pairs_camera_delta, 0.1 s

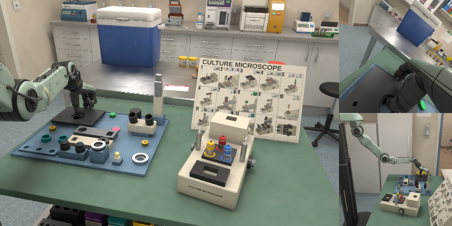R -377 -9 1176, -2 87 49, 21 -48 86, 54, tips 20 19 149, 31 91 150, 8 92 149, -13 48 77. Camera 561, 3 -89 -45

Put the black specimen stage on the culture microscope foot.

position x=+0 y=+0 z=+1 rotation rx=+0.3 ry=+0.0 rz=-0.1 grip=-16 thumb thumb_x=+5 thumb_y=+55 thumb_z=-20 index index_x=-3 index_y=-29 index_z=-7 middle middle_x=-1 middle_y=-27 middle_z=-9 ring ring_x=+0 ring_y=+0 ring_z=-4
